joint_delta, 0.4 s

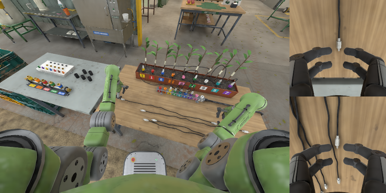R joints 51 -11 70 50 55 -141 21, 356 -531 865, 0 0 -100, 96 -29 0, 24, tips 19 -20 131, 18 20 131, -18 21 131, -18 -20 130. L joints 1 9 55 43 51 -136 33, 579 204 866, 0 0 -100, -95 30 0, 24, tips 18 20 131, 18 -20 131, -18 -20 130, -18 21 130. Torso joints 684. Base. Head 0 55. Camera 105 -1 1520, 57 0 -82, 0 -100 0

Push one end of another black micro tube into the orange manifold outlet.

R467465444545435592490501t500500500i500500500m500500500r500500500 L480481487513482533503499i500500500m500500500r500500500 B500500500
